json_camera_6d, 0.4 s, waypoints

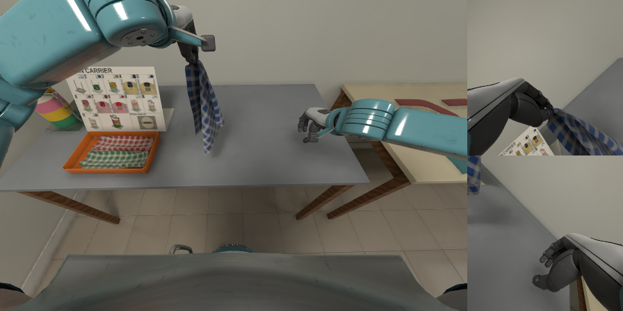R 238 -72 525, 0 45 89, -6 -89 45, 29, tips 15 25 124, 21 69 125, 4 69 125. L -101 -234 376, 1 17 98, -2 98 -17, 0, tips 16 -46 122, 22 -58 126, 5 -50 123. Base. Head 0 55. Camera 611, 0 -57 -82
{"right": {"position": [0.238, -0.072, 0.525], "rotation": [-0.998, 0.053, -0.031, -0.061, -0.890, 0.452], "gripper": 0.029, "thumb": [0.015, 0.025, 0.124], "index": [0.021, 0.069, 0.125], "middle": [0.004, 0.069, 0.125]}, "left": {"position": [-0.101, -0.234, 0.376], "rotation": [1.000, 0.019, -0.012, -0.020, 0.984, -0.175], "gripper": 0.000, "thumb": [0.016, -0.046, 0.122], "index": [0.022, -0.058, 0.126], "middle": [0.005, -0.050, 0.123]}, "base": [0.000, 0.000, 0.000], "head": [0.001, 0.961]}

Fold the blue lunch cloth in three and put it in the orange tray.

{"right": {"position": [0.238, -0.072, 0.525], "rotation": [-0.998, 0.053, -0.031, -0.061, -0.890, 0.452], "gripper": 0.029, "thumb": [0.015, 0.025, 0.124], "index": [0.021, 0.068, 0.125], "middle": [0.004, 0.069, 0.125]}, "left": {"position": [-0.101, -0.234, 0.376], "rotation": [1.000, 0.019, -0.012, -0.021, 0.984, -0.174], "gripper": 0.000, "thumb": [0.019, -0.069, 0.110], "index": [0.019, -0.034, 0.115], "middle": [0.005, -0.044, 0.121]}, "base": [0.000, 0.000, 0.000], "head": [0.001, 0.960]}
